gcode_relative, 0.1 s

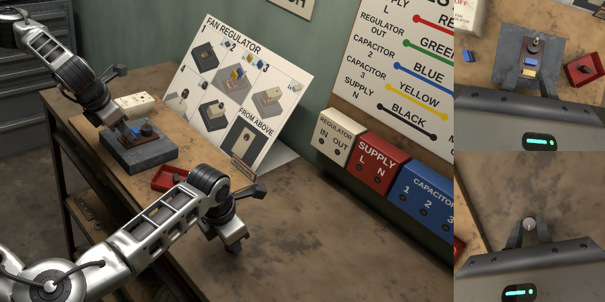R 612 -346 28, 38 1 -93, 4 -100 0, 27. L 518 15 92, 51 7 -86, 14 -99 0, 40. Camera 236 -784 707, 47 63 -61, 85 -51 13

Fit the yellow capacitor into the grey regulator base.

T1 G91 G1 X0.0 Y0.0 Z0.0 A0.0 B0.0 C0.0 S17.4
T2 G91 G1 X0.2 Y0.0 Z12.4
